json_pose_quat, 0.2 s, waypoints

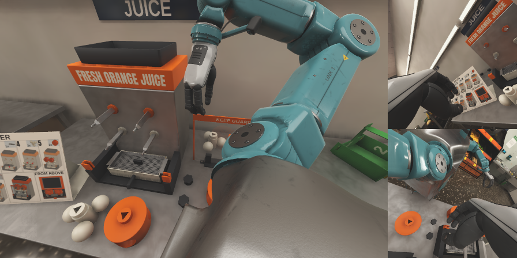R 219 -371 423, -6 -24 -97, 17 95 -25, 23, tips 15 28 124, 24 66 125, 7 66 125. L 487 180 312, 45 -35 -82, -65 50 -57, 24, tips 15 -27 125, 24 -66 125, 7 -66 125. Base. Head -65 39. Camera 115 -78 595, 32 -70 -63, -91 -42 0
{"right": {"position": [0.219, -0.371, 0.423], "rotation": [0.021, -0.088, -0.988, 0.124], "gripper": 0.023, "thumb": [0.015, 0.028, 0.124], "index": [0.024, 0.066, 0.125], "middle": [0.007, 0.066, 0.125]}, "left": {"position": [0.487, 0.180, 0.312], "rotation": [0.131, -0.421, 0.856, -0.270], "gripper": 0.024, "thumb": [0.015, -0.027, 0.125], "index": [0.024, -0.066, 0.125], "middle": [0.007, -0.066, 0.125]}, "base": [0.000, 0.000, 0.000], "head": [-1.143, 0.687]}

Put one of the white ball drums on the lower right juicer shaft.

{"right": {"position": [0.242, -0.435, 0.442], "rotation": [-0.021, -0.169, -0.977, 0.129], "gripper": 0.055, "thumb": [0.015, 0.010, 0.124], "index": [0.024, 0.084, 0.125], "middle": [0.007, 0.084, 0.125]}, "left": {"position": [0.487, 0.179, 0.312], "gripper": 0.023, "thumb": [0.015, -0.028, 0.125], "index": [0.024, -0.065, 0.125]}}
